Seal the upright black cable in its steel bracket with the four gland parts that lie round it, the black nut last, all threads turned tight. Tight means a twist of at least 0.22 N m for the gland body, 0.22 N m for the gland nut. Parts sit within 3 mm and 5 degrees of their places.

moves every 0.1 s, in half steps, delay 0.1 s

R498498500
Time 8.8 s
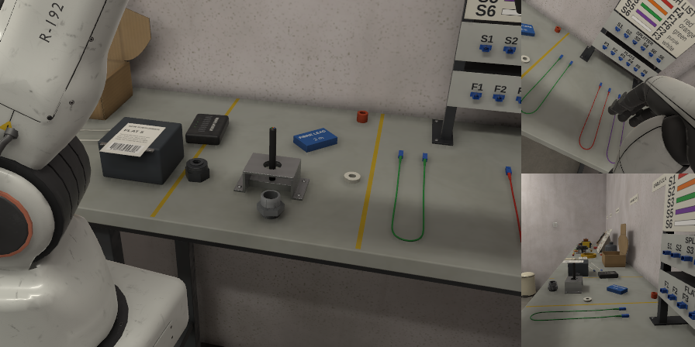C531 R591584395500600500533500594136t521485675i530648677m506649678r482650673l460647646e485496363

hold
Ri501500500m501500500r500485502l500497502
Ri503500500m502500500r501441491l502469509
Ri503500500m503500500r502416458l509424494
Rr503430425l510414454
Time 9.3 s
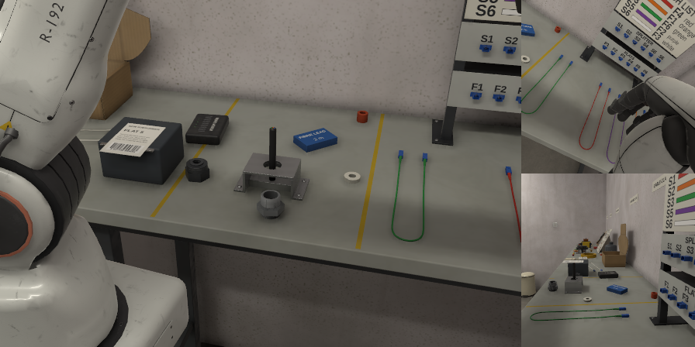C531 R591584395500600500533500594136t521485675i532648677m507649678r483607670l462626654e485496363

Rr502469440l506446436
Rr501494470l501486452
Ri501500500r501500495l500501478
Ri501498501r501500493l501502491
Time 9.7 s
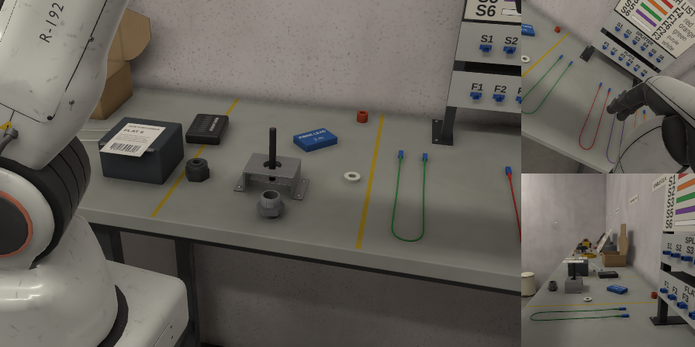C531 R591584395500600500534500594136t521484675i533648677m509649678r485557600l469555591e485496363

R489498506500504500500t500506501i500491501m500494500l501501495
R476498512500512500500t500511502i500486501m500488500
R452498527500522498500t500512501i500488500m500488500
R430496541500534498500t500513500i500490499m500488500
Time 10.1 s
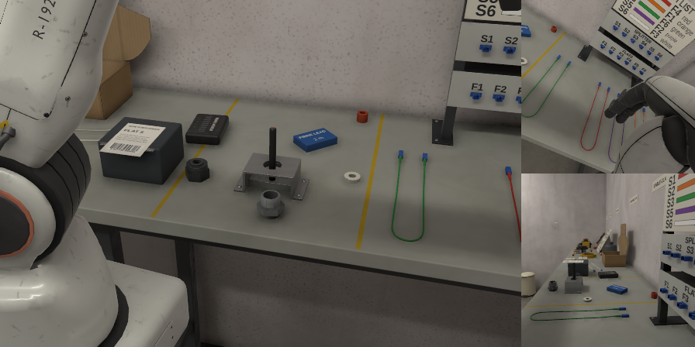C531 R588584397500600500539500592124t521493677i533636678m509640678r486557594l470556584e482494363

R415496549500542500500t500510500i500489500m500488500
R412496552500544500500t500511500i500488500m500488500
R413498549500542500500t500512500i500487500m500488500
R422496544500538498500t500510500i500488500m500488500
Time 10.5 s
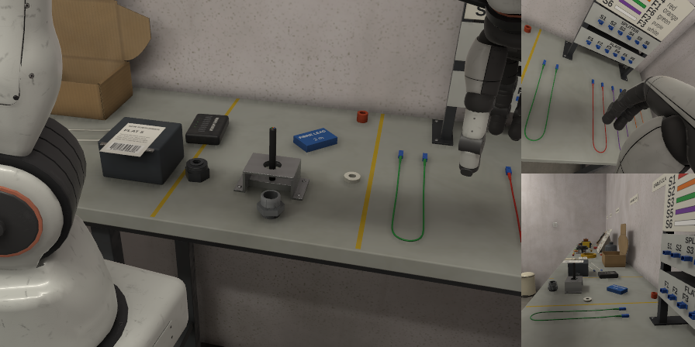C531 R570584407500600500566500575095t521507677i533622678m509625678r486557594l470556584e459487365

R430498541500534500500t500510500i500489500m500488500
R439498537500530500500t500510500i500495500m500489500
R451498531500526502500t500510500i500496500m500495500
R454498528500522502500t500499500i500499500m500499500
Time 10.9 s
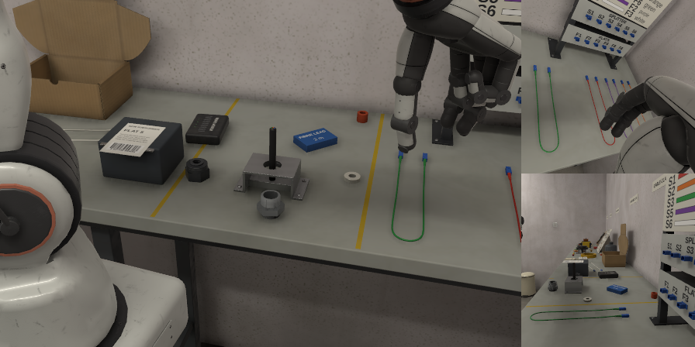C531 R556584415501600500583499557069t521520677i533610678m509610678r486557594l470556584e440486362

R456500526500522502500t500505499i500494499m500496499r500501498l500500499
R454498526500524500500t500501500i500499500m500498500r499500500l501500500
R454498526500524500500t500505500i500498500m500498500r500500499
R454500528500522502500t500501500i500502500m500501500r500500501l500500501
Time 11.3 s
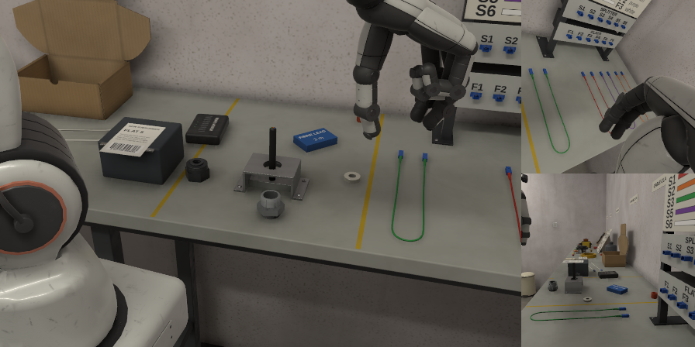C531 R546584421501600500591499541062t522524677i533607678m509608678r486557594l470556584e433487357

R456500528500522502500i500501500
R449502531498528502500
R439504537500532500500
R434508540500534500500
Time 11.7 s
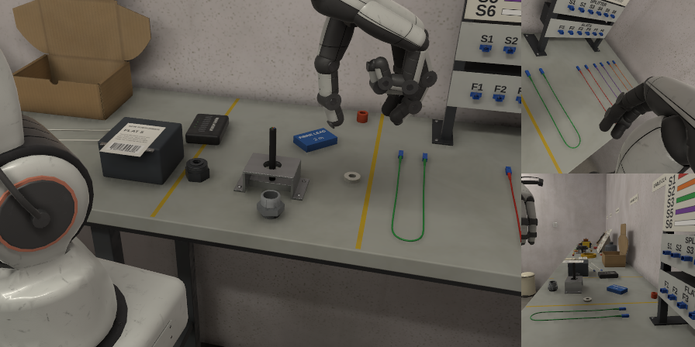C531 R535584428500600500597500523062t522525676i533608678m509608678r486557594l470556585e430488352

R426520543500538502500
R421534550500542502500
R419552550498540502500
R423566546499538504500
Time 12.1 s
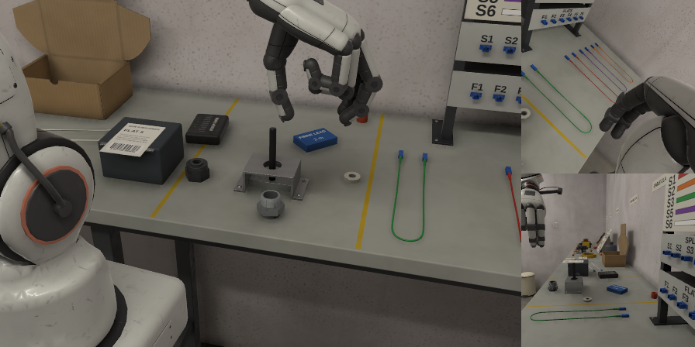C531 R520589437502600500600498494062t522525676i533608678m509608678r486557594l470556585e436487350

R430578541501534504500
R443578534501530504500
R459564521499522504500
R476542512499512504500
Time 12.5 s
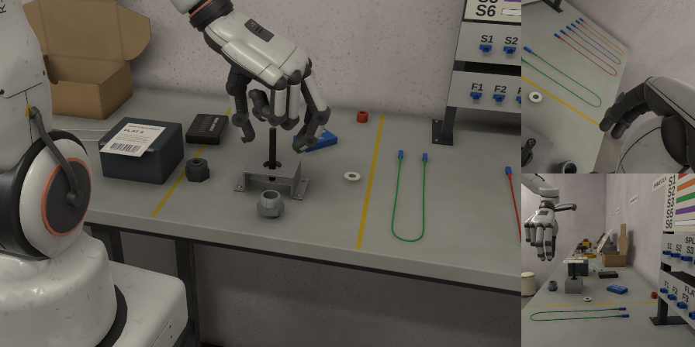C531 R506604446502600500595498470062t522525676i533608678m509608678r486557594l470556585e445486365

R489520504501504504500
hold
hold
R502500498500500502500
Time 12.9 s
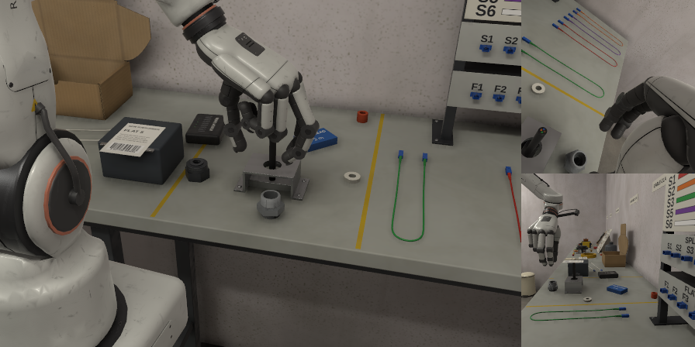C531 R504608447501600500594499467062t522525676i533608678m509608678r486557594l470556585e447486372

R502504500t500504500i500497500m500497500
R502520500t500505500i500496500m500496500
R504540499i500496500m500496500
R508562501t500504500i500496500m500496500
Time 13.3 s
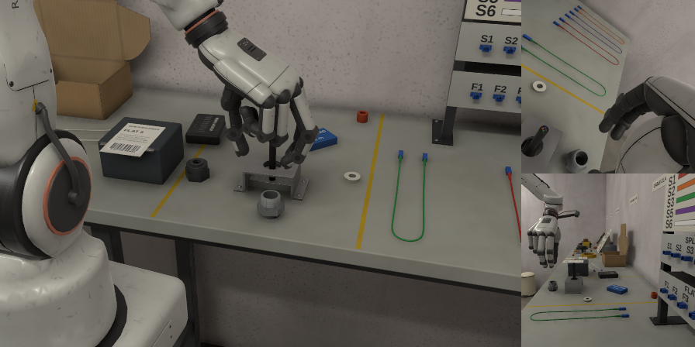C531 R504611447500600500594500466055t522529676i533605678m509605677r486557594l470556585e447486373

R510572500t500503500i500496500m500496500
R508570499t500501500i500499500m501500500r500500499
R504556497t500508498i500496499m500496499r500500497l501500498
R502540498t500501500i500499500m500498500r499500500l501500500
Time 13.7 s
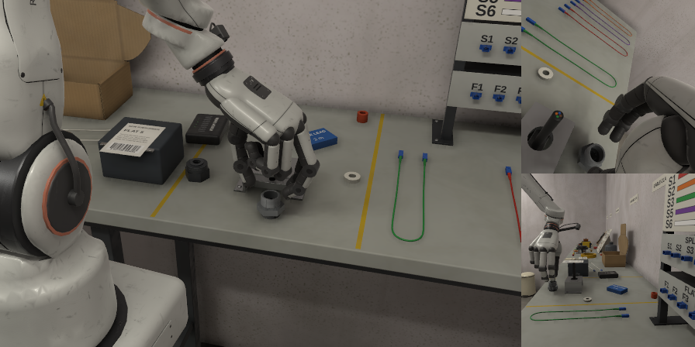C531 R506626447500600499594500466049t522532676i533601678m509602677r486557594l470556585e451489383

R500526498t500505500i500497500m500497500r500500499l500500499
R500512498t499496501i500502501m500501501r500500501
R500502500t500498501i500501501l500500501
Ri500501500m500501500r500500501
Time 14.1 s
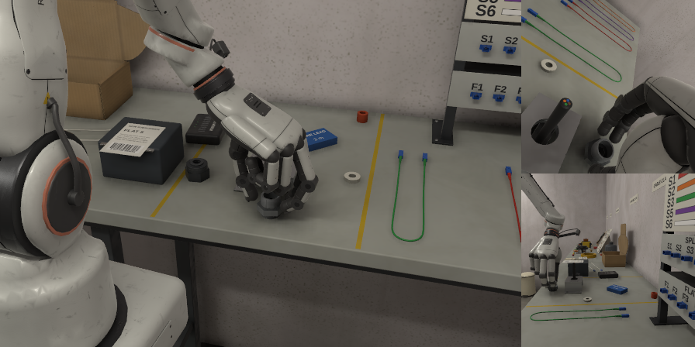C531 R506631447500600499594500466044t522534676i533600678m509600678r486557593l469556584e452490388

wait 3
R500498498
hold
hold
Rt500503499
Rt500508499i500494500m500494500
Rt500513499i500489500m500489500
Rt500510500i500489500m500489500
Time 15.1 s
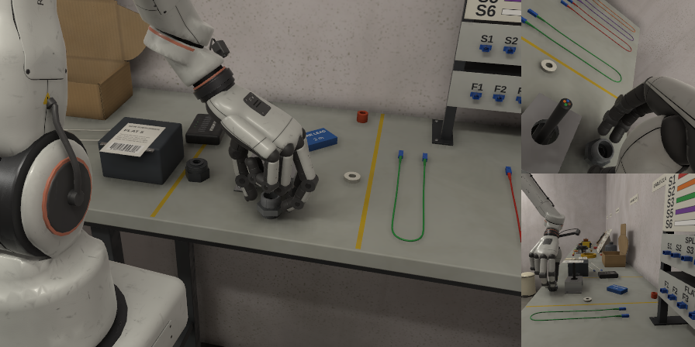C531 R506631447500600500594500466042t522536676i533599678m509599677r486557594l470556585e452490388

Rt500499500i500499500m500501500l501500499
Rt500507498i499497499m500497499r500500498l501500498
Rt502518494i499492497m500492496r500500496l501500496
Rt502525493i499487497m499487496r500500496
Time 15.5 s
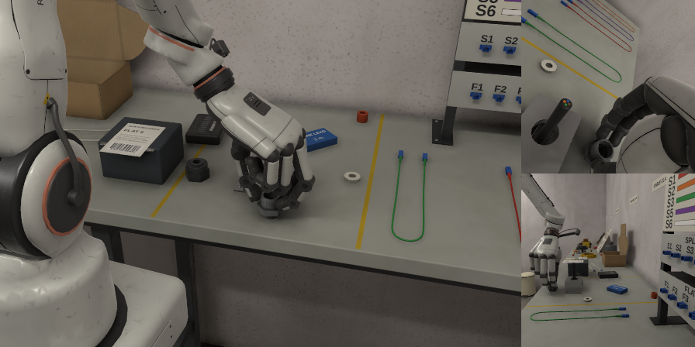C531 R506631447500600500594500466028t522543676i533591678m509593677r486557593l470556584e452490388

R502498498t502516495i499490497m500492497r500500496l501501496
R502484498t501515496r500500496l501501496
R500462498r500500496
R500428502500496500500r500501496l500501497
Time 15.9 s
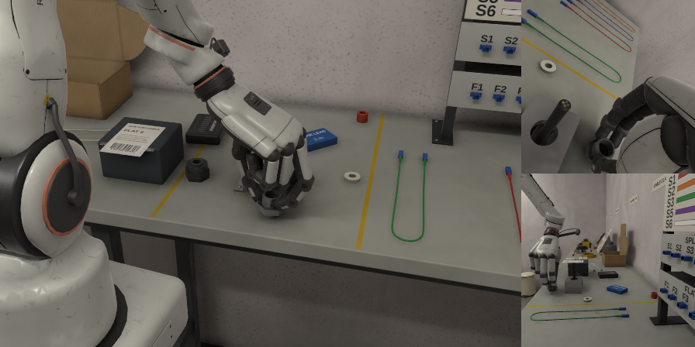C531 R506630447500600500594500466021t522547675i534589678m509590677r486557588l470557579e452490387

R501398504500492500500t502517495r500501496l500501497
R500384512500484500500t502520494i498489497m499491497r499501496l500501497
R499384520500472500500t503523492i498488496m499490496r499501496l500501497
R502398532498456500500t503524492i498487496m499489496
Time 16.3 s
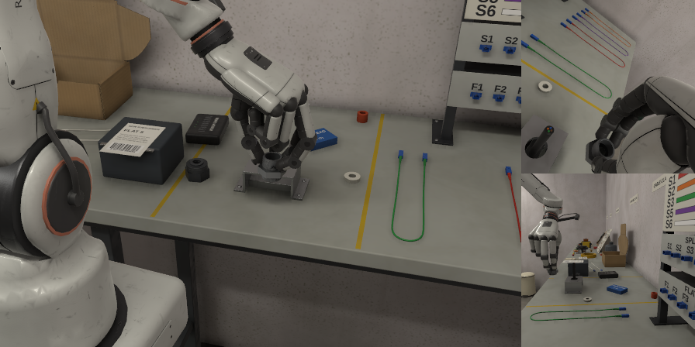C531 R506610448500600500596500473021t521547675i534589677m509589677r486558583l470558575e447486372

R503420538498444500500r500502498l500501498
R502444546500436500500t503525492i497485496m500488496r500502499
R503464550500432502500t503524492r500502499
R503478552500428502500
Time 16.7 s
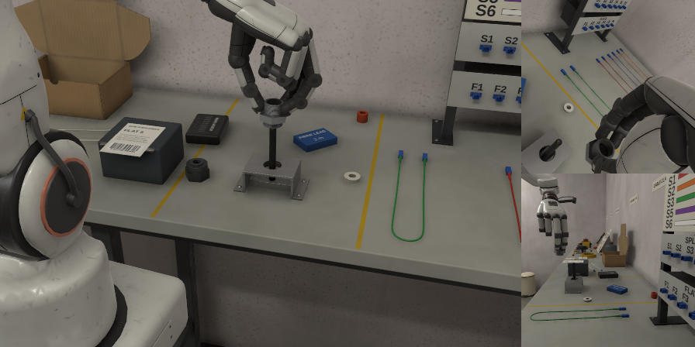C531 R506593457500600499599500511021t522547675i534589678m508589677r486559580l469559573e443486359

R503488550502430500500t503523493i498487496m500489496r499502499
R501492540504444499500t502521493m500490496
R501494528504462501500t502520494i498488496m499491496
R503496516504478501500t502518494i498489496
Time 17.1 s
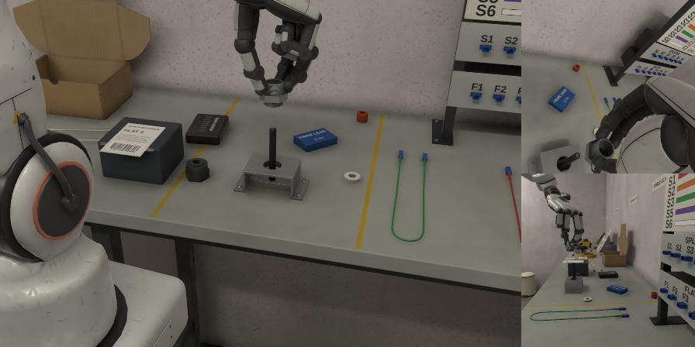C531 R506589467500600498582501557021t522547676i534589678m509589677r486561579l469559572e442486358

Rm500492497
hold
Rt501514496i499491498m500494498
Rt501513497i499492498m500495498
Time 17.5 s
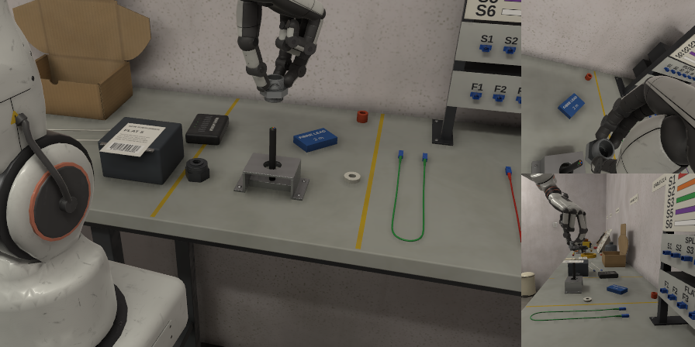C531 R507589469500600500576500565021t522546676i533589678m509589677r485561579l469559572e442486359

hold
R498504498502500498500t501512497i499493498
R493516497501500494500
R489530498502500489500
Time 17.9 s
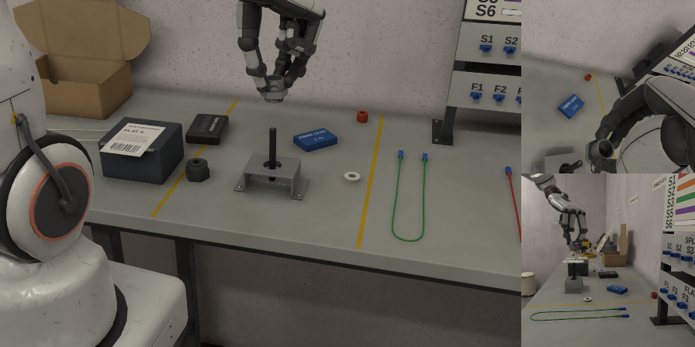C531 R507589469500600500576499565022t522546676i534589678m509589677r485561579l469559572e442486358

R487542498504500487500t501511497m500495498
R485544496506500485500
R489534498504500489500
R496524499503500493500i498494498m500496498
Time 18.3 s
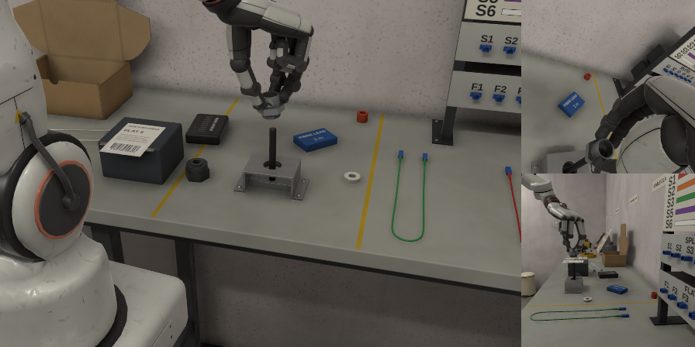C531 R505597469510600502576491565022t522546676i534589678m509589677r485561579l469559572e443486359

R504514499
R506510499
R506508501
R506510499
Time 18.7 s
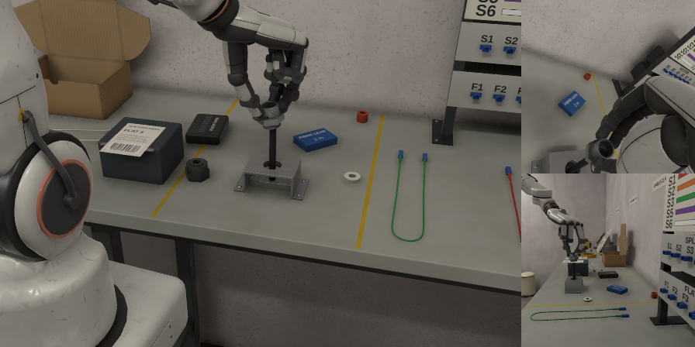C531 R505601469513599504576488564022t522546676i533589678m509589677r485561579l469559572e443486361

R506508499t501512497i499492498m500495499
R506506499500500502500
R506506499499500506500
R506506499498500511500
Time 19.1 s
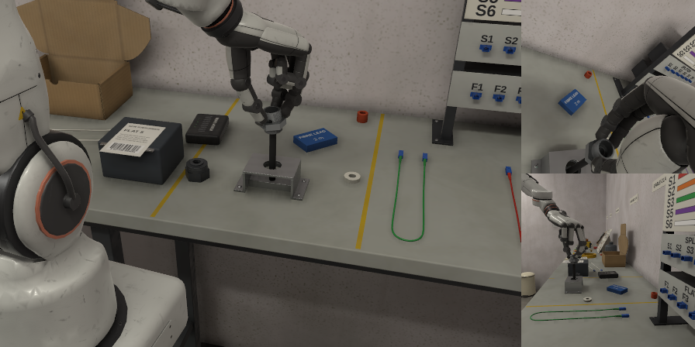C531 R506603469512599503576489564022t522546676i533589678m509589678r485561579l469559572e444486362

R506506499498500514500
R504502501498500513500t502511497i499494498
R502500500499500506500t502512496i499493498
Rt501510497i499494498m499496498
